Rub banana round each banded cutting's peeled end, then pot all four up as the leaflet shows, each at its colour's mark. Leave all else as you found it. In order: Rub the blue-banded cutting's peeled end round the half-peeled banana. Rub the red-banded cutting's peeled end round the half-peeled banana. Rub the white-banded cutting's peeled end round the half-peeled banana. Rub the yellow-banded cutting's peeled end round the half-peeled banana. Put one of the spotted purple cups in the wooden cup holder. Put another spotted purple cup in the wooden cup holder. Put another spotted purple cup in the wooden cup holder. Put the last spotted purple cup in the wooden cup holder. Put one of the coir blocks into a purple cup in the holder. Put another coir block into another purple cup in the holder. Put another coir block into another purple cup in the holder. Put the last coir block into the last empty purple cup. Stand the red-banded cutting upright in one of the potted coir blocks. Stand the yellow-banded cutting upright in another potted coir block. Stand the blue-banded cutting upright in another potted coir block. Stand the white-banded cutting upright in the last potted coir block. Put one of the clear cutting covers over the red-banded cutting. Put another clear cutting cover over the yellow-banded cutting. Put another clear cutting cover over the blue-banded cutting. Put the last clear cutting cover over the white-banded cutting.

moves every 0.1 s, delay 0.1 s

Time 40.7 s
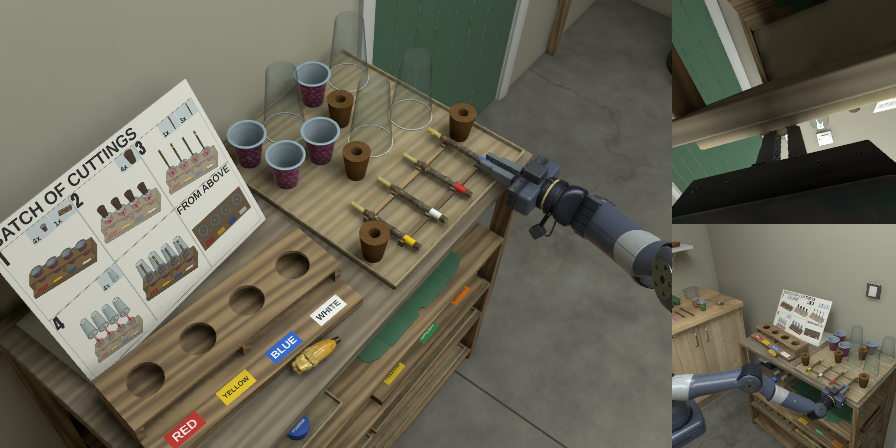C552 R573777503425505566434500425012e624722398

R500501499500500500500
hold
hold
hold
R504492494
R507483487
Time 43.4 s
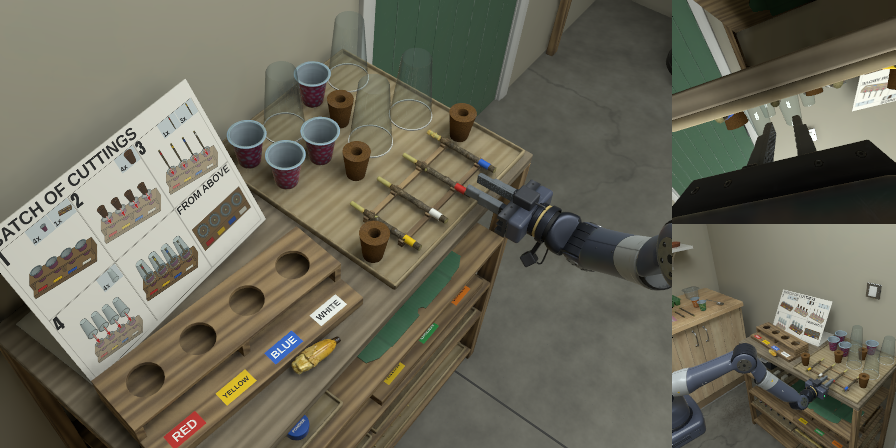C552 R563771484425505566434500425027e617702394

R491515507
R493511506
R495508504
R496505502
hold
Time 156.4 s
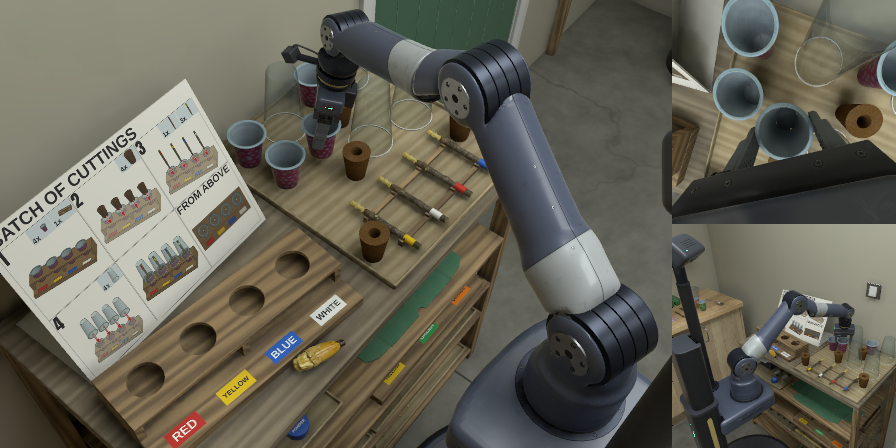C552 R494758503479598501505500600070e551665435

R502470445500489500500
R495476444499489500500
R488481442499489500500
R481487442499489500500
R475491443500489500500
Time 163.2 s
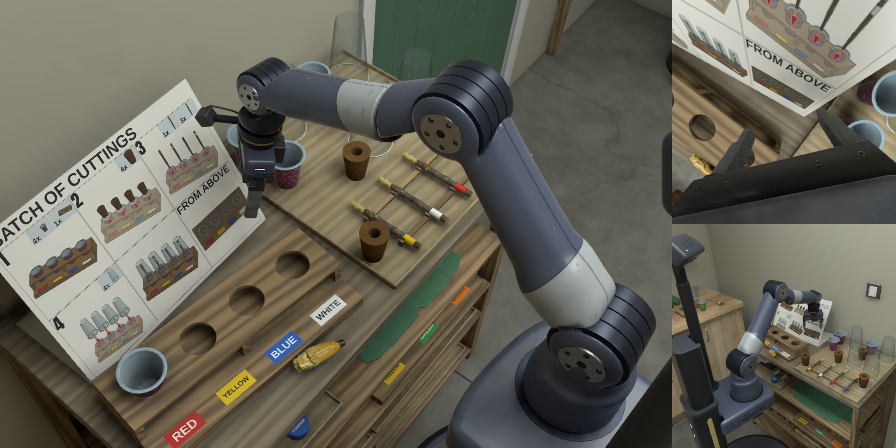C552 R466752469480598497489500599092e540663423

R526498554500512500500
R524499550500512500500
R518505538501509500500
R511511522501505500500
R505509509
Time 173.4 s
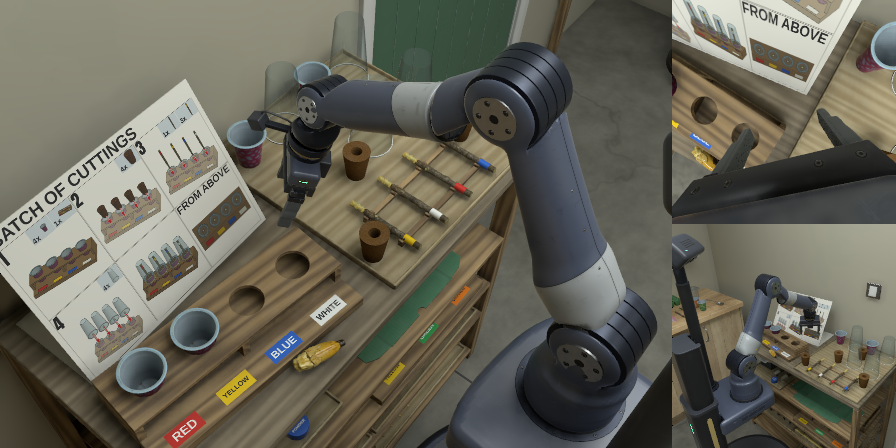C552 R479752466467594503502498600092e551653417

R487499558501517503500
R477499556501516503500
R470500553500515503500
R467500550500515503500
R468501546501514503500
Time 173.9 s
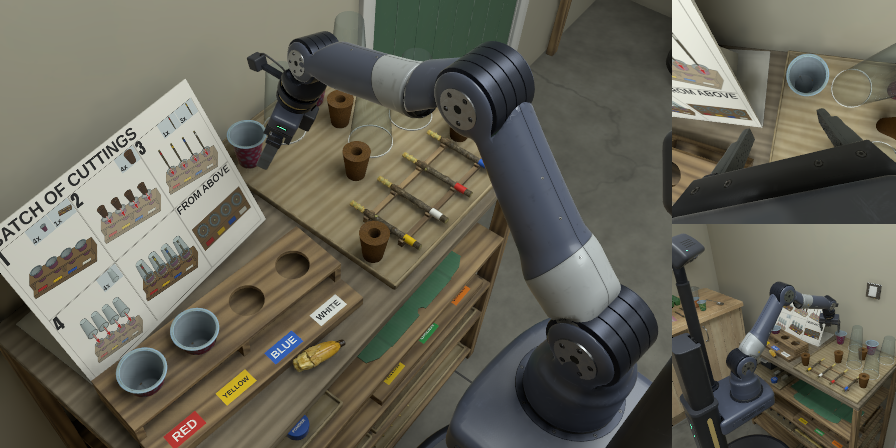C552 R469752496465593512531499595092e542669432

R476506533501510503500
R487511517501505502500
R494508507
hold
hold
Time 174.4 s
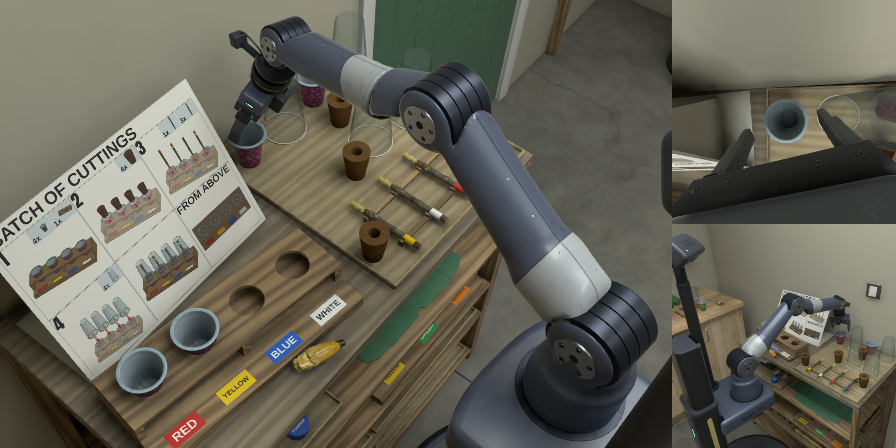C552 R460755509464592518543500590092e537680438

hold
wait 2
R500499498
hold
hold
R501499500
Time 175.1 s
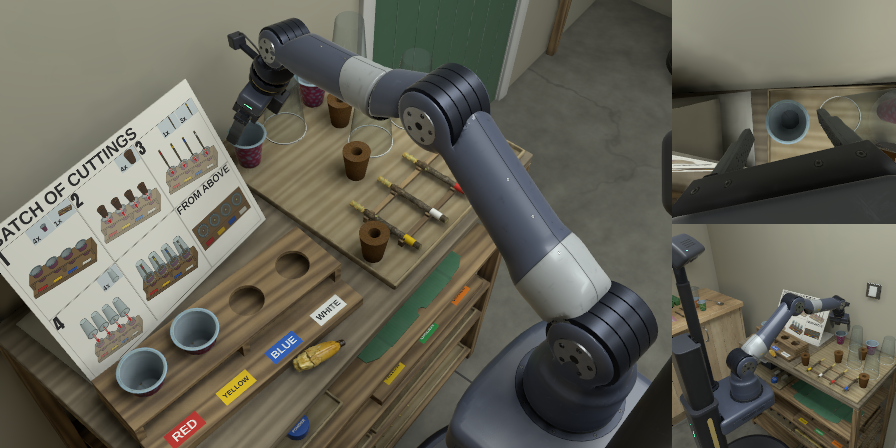C552 R460755509464592518543499590092e536680438

hold
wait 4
R500509501
R499518502500501500500
R498523502
R498520501
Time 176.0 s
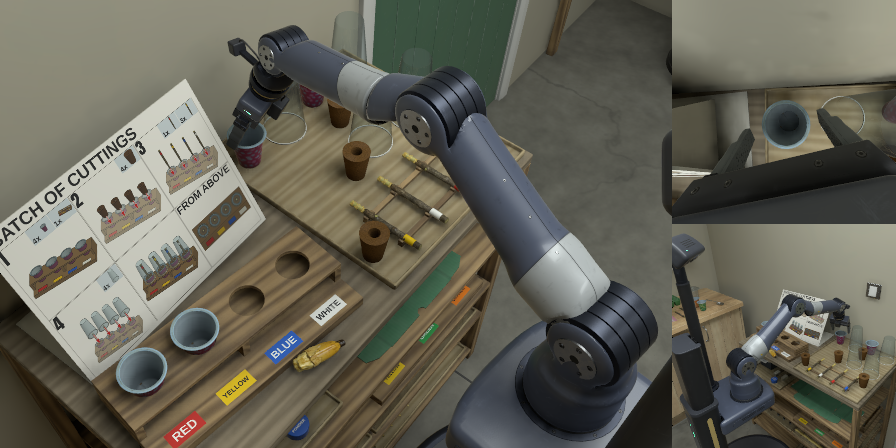C552 R459762509464592518544499590092e535683439

R498516500
R499512500
R499508500
R500505501
R501502500
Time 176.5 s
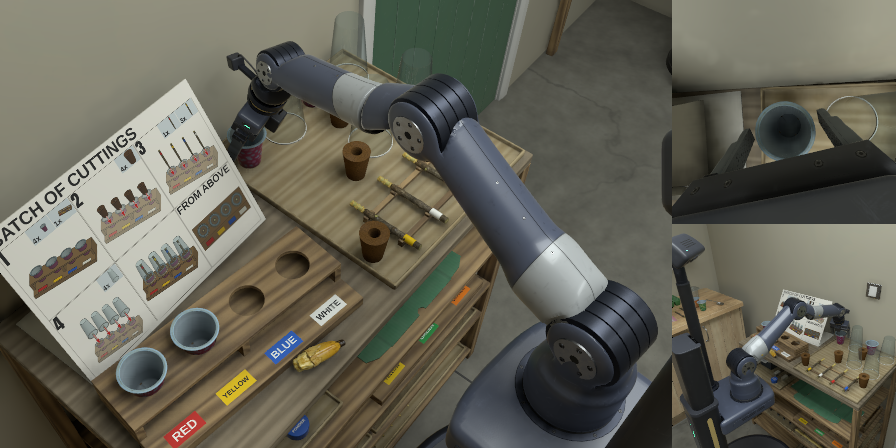C552 R458768510464592518544499590092e533687440

R501500500
hold
R501499499499500500476
hold
R501499500
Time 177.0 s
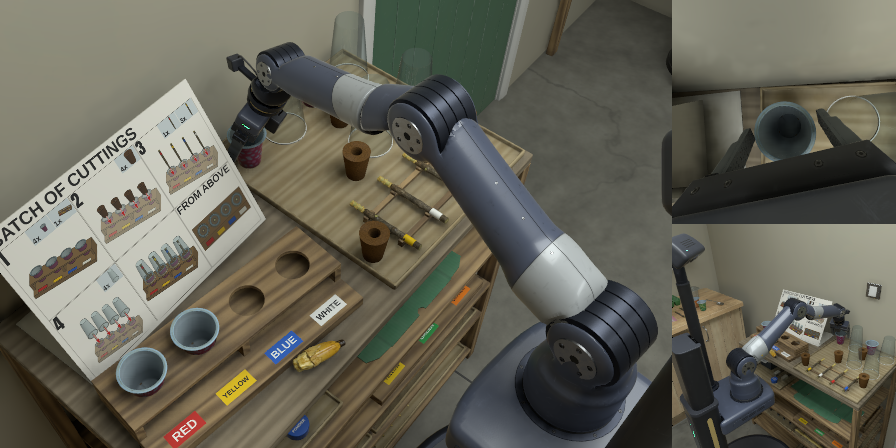C552 R458769510464592517544500590082e533687441

hold
hold
hold
hold
hold
R501484500
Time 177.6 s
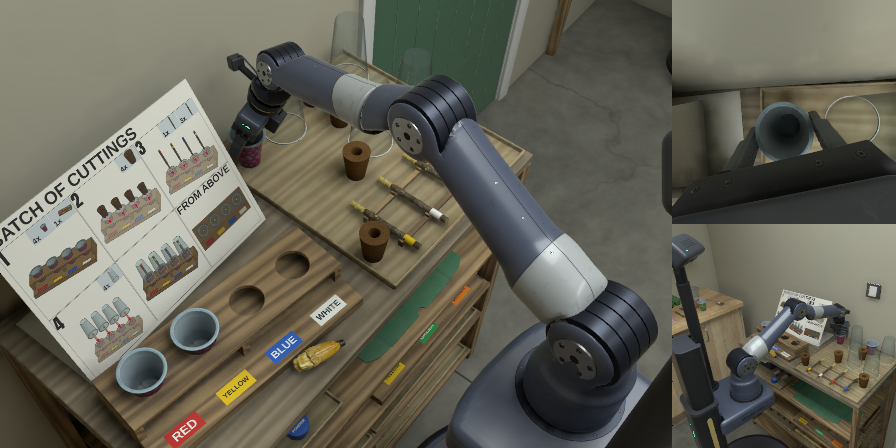C552 R458769510464592517544500590070e533687441

R501468499
R504454494501498501500
R509452486500497500500
R519457474500495500500
R527468462500493500500
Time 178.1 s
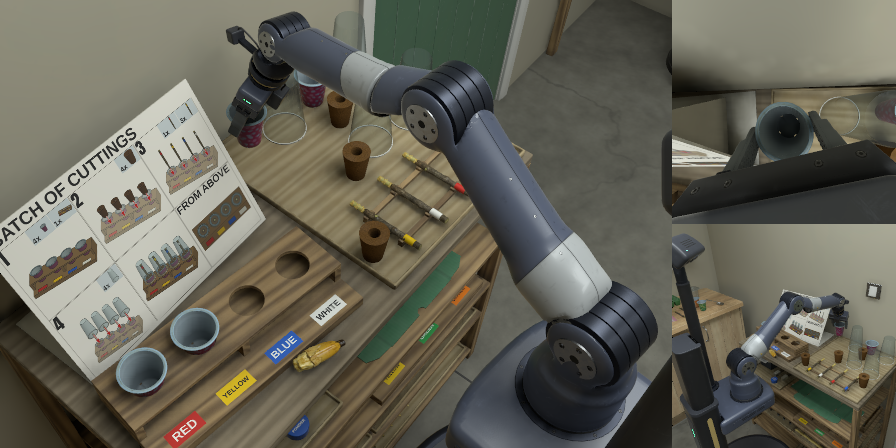C552 R462748504463591516540500592070e540673434

R533481454500492500500
R536492449499492500500
R531498445499491500500
R524499442500490500500
R515500439500489499500
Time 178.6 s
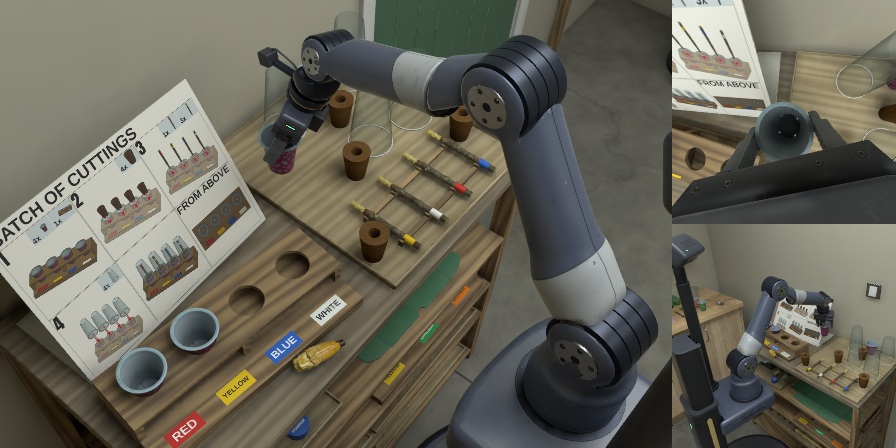C552 R478742476460591510524500597070e554651416

R506500438499490499500
R496501437499490499500
R488501439500490500500
R480500440500490500500
R475499443499491500500
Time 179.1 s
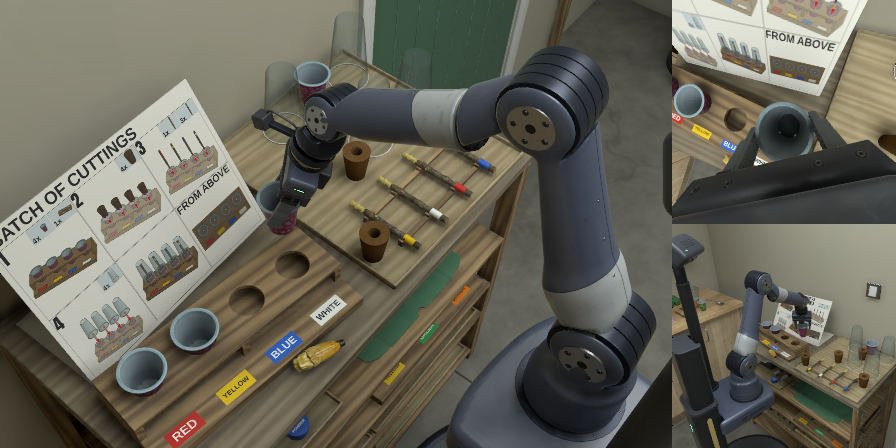C552 R474743443460591503506499600070e558644401

R473500444499491500500
R474502447499491500500
R482509462500493500500
R491516479
R497512492499499501500
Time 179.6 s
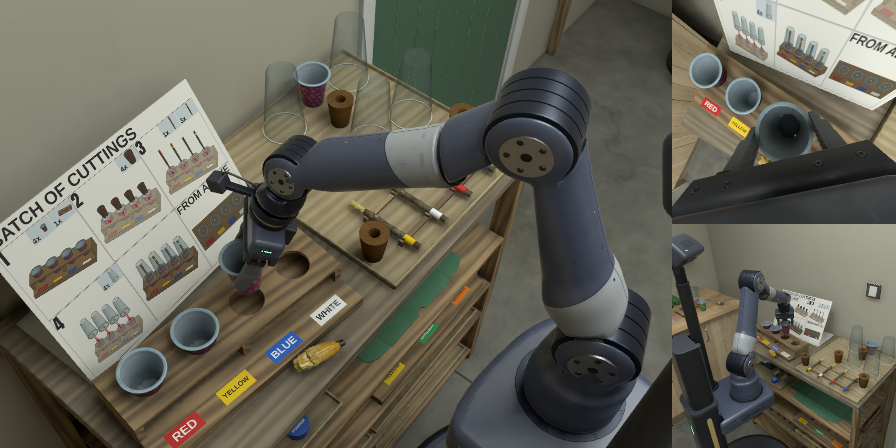C552 R463747420460592498493499600070e551646395

hold
hold
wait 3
R501500501
hold
hold
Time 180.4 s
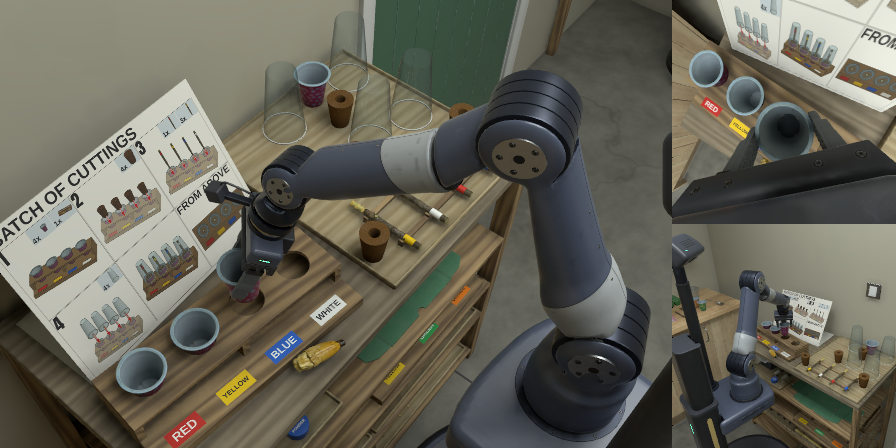C552 R463748419459591497493500600070e551646396

hold
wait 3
R501509501
R501520501
R501525500
R501523500
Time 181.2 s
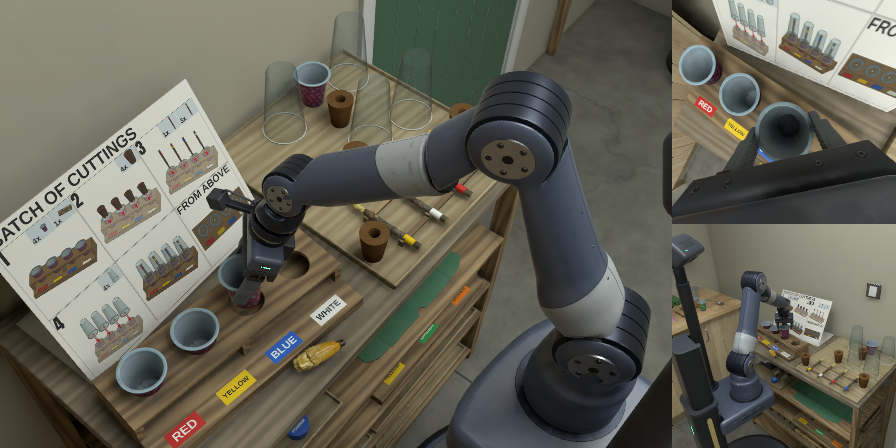C552 R462755420459591497493500600070e547648397

R501521500
R501518500
R501512500
R501508500500500500518
hold
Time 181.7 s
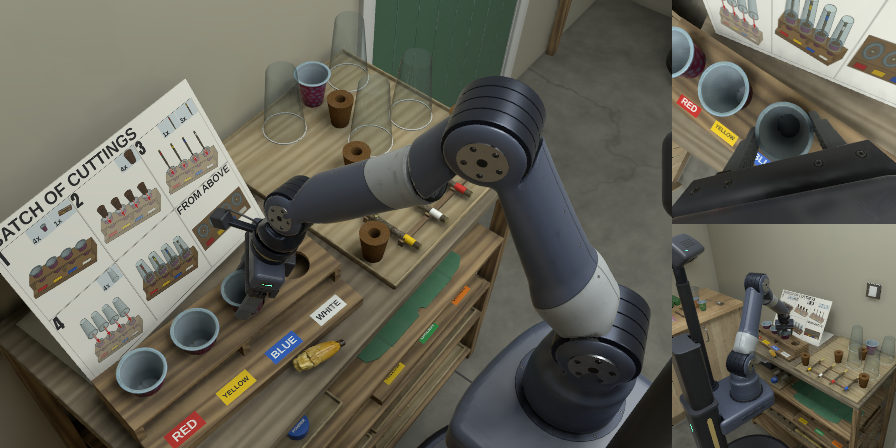C552 R462764420460591497493500600074e542651399

R501500500
hold
hold
hold
R503485502
R506471507500502500496
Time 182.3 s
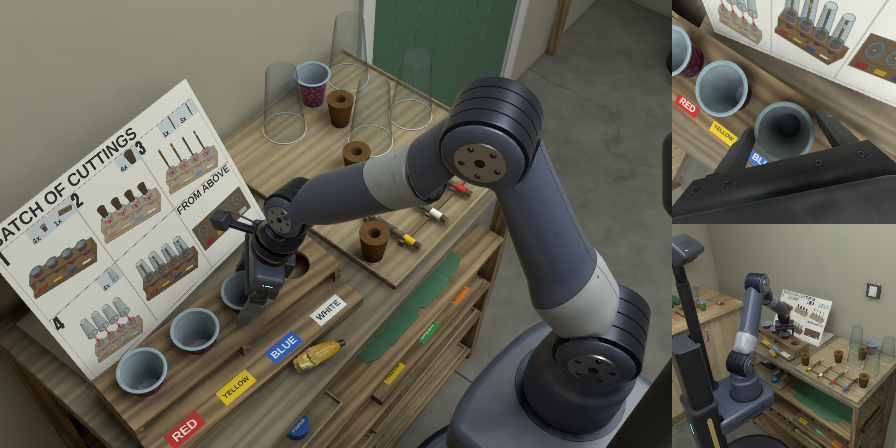C552 R463762420460591497493500600088e544651399

R516466520501507501500
R526469532502512502500
R534474540502515503500
R536478544501516503500
R535481547501517502500
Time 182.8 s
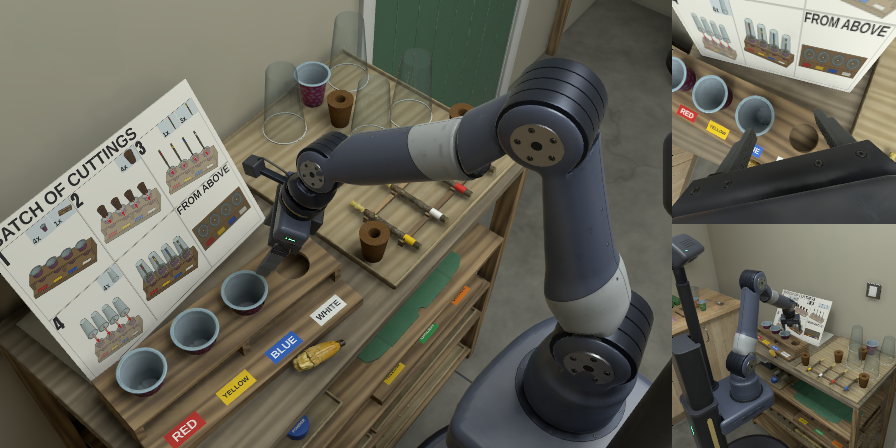C552 R476747437456590508515498599084e560643398

R532481550502517502500
R527482552502518502500
R523483555502519502500
R517485559502519502500
R511488560502519502500
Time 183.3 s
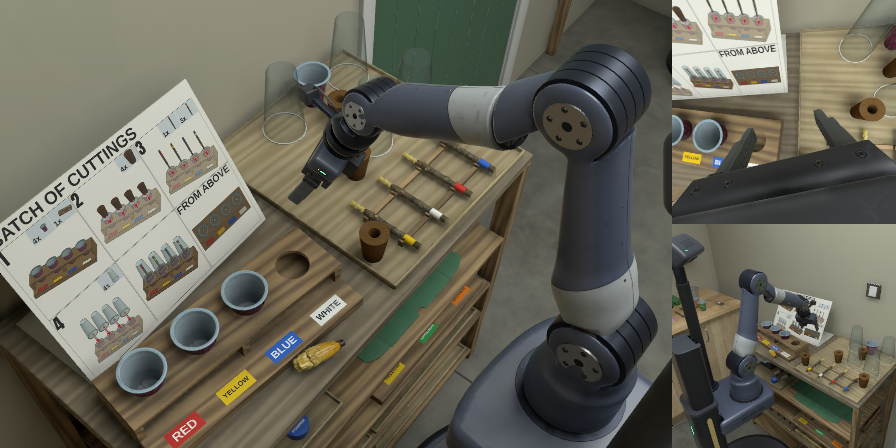C552 R490737466458587525547497588084e567642402

R504491561503520503500
R496494561503519503500
R489497561503518503500
R484500561503518503500
R481500559502518503500
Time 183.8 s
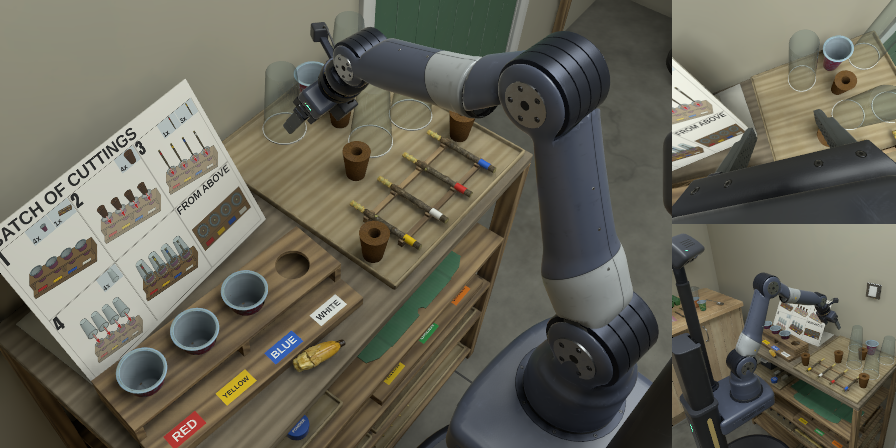C552 R487734499466584542574497567084e558650416

R479500558502517503500
R479500556503516503500
R481501553503515502500
R486507539502511502500
R491512522501507501500
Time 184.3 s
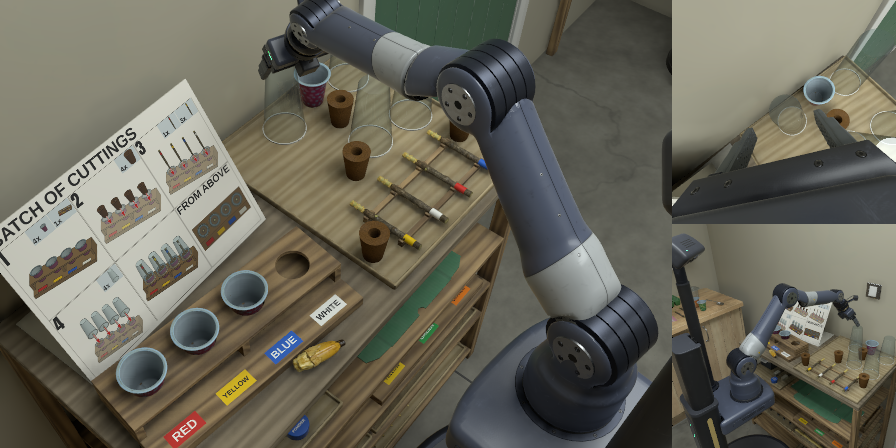C552 R478736527476582552590499543084e545668433

R496508508501503501500
R499503502
hold
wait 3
R500499499
R500499498
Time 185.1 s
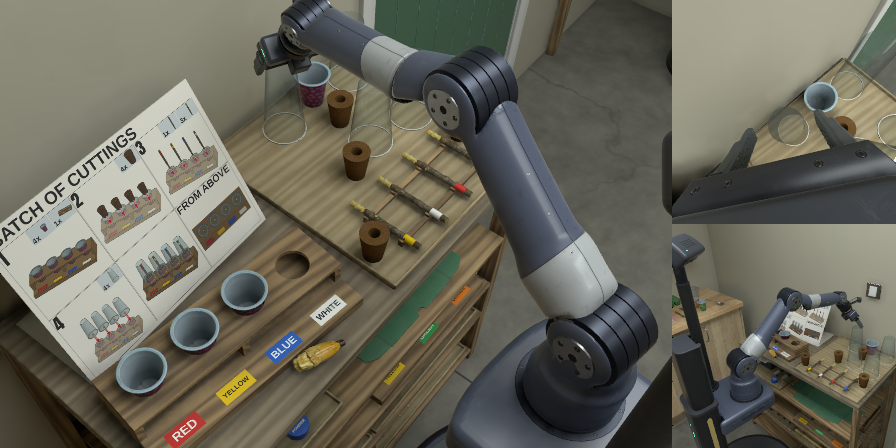C552 R477738530476581554591500541084e543670435

hold
hold
hold
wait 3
R499511503
R498523507
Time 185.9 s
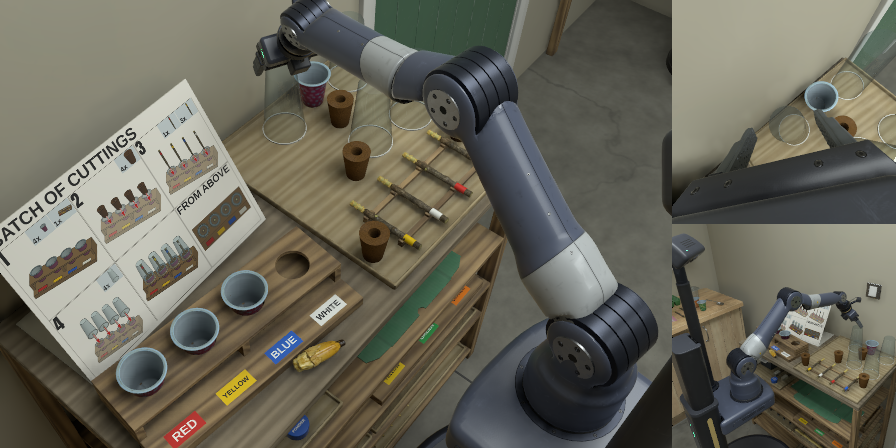C552 R476740530476581554591500541084e543671436

R498526508
R499520506
R499514503
R500509502
hold
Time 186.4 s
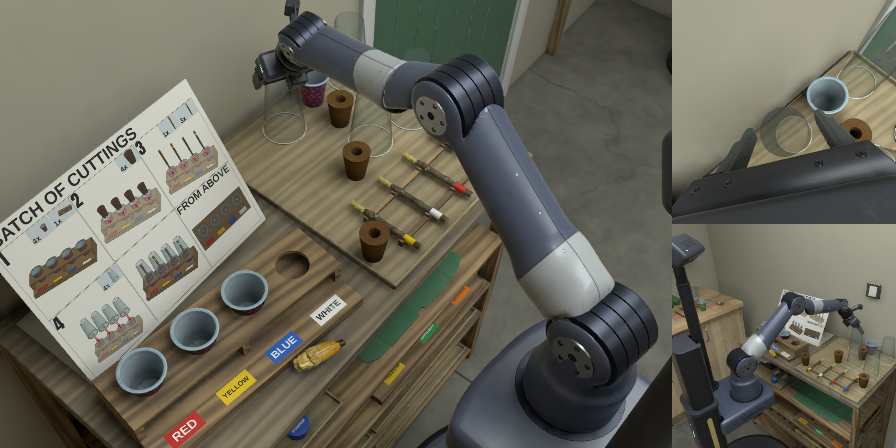C552 R475750533476581554591500541084e540677439

R501500500
R501499499500500500474
R501500499
hold
hold
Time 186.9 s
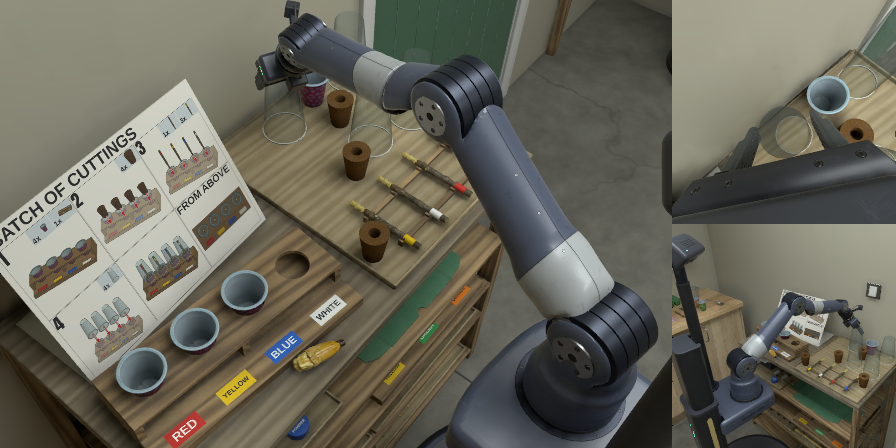C552 R475751533476581554591499541066e540678439

hold
hold
hold
hold
R499491498
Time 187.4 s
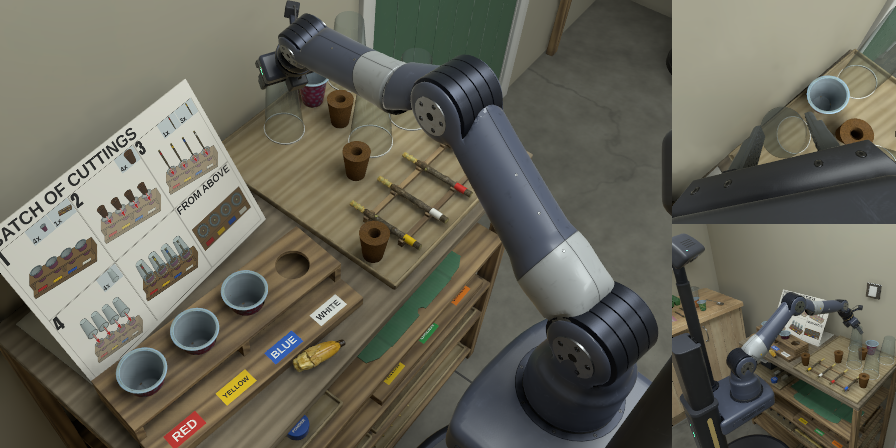C552 R475751533476581554591499541060e540678439

R496483495
R488484487
R482492480
R484501483
R492507490
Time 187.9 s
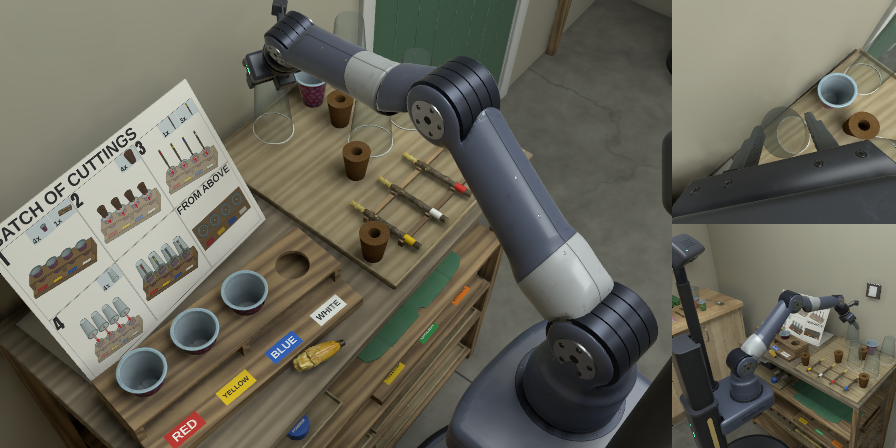C552 R468746526476581554591499541059e538675435

R498509496
R500507498
R501506499
R501505499500500500529
R501503500
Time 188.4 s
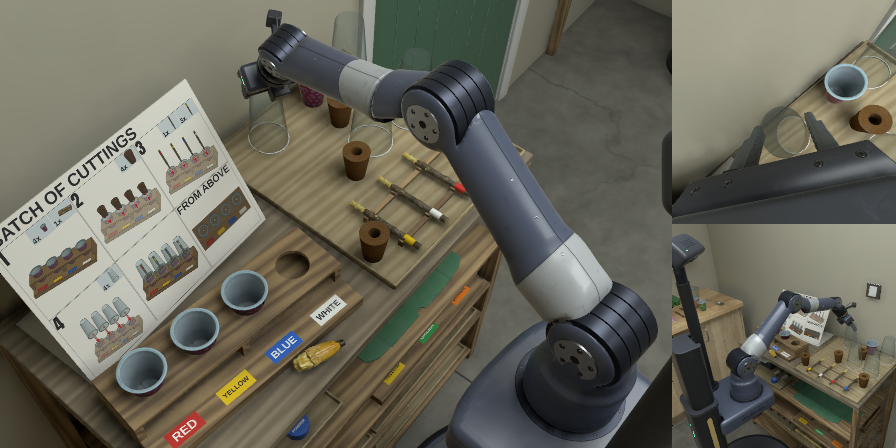C552 R468750525477581554591499541065e537677435

hold
hold
hold
hold
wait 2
R501485501
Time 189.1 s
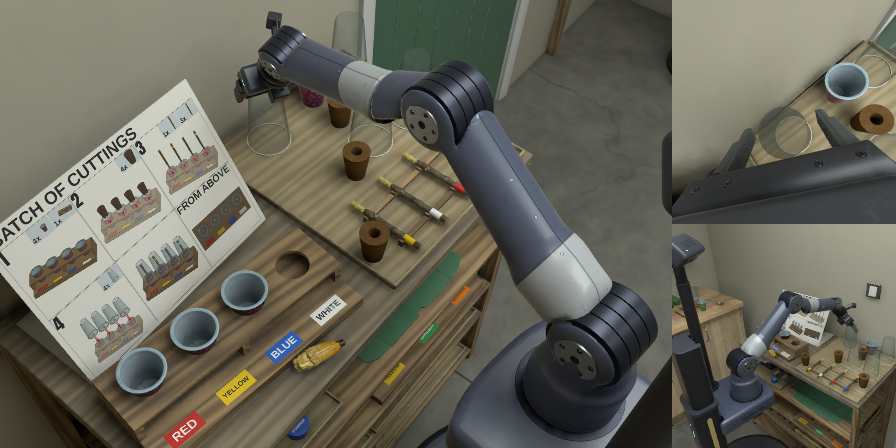C552 R467751525476581554591499541088e537677436

R503471504500501500504
R513463512500503500500
R522466523500505500500
R532476535500507500500
R537493540500508500500
